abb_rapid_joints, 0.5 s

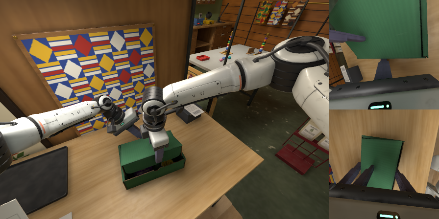R joints 102 18 -114 99 -87 67 -19, 453 -47 901, 10 2 -100, -99 -14 -10, 76. L joints 79 13 -101 50 -59 59 32, 571 -9 838, -6 -52 -85, -12 85 -51, 0. Torso joints 385. Base. Camera 152 -18 1363, 75 -17 -64, -22 -98 0
T_ROB_R: MoveAbsJ [101.9,18.4,-113.5,99.2,-87.0,66.8,-19.0], vmax, fine, tool0;
T_ROB_R: g_MoveTo 75.8;
T_ROB_L: MoveAbsJ [79.0,12.6,-101.1,50.4,-58.5,58.6,31.5], vmax, fine, tool0;
T_ROB_L: g_MoveTo 0.0;
Set_torso [384.5];
Set_base [0.0,0.0,0.0];

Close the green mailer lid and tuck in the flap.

T_ROB_R: MoveAbsJ [102.5,19.6,-117.2,108.8,-100.0,62.2,-6.2], vmax, fine, tool0;
T_ROB_R: g_MoveTo 75.3;
T_ROB_L: MoveAbsJ [79.0,12.5,-101.0,50.4,-58.4,58.9,31.4], vmax, fine, tool0;
Set_base [-0.1,0.0,0.0];
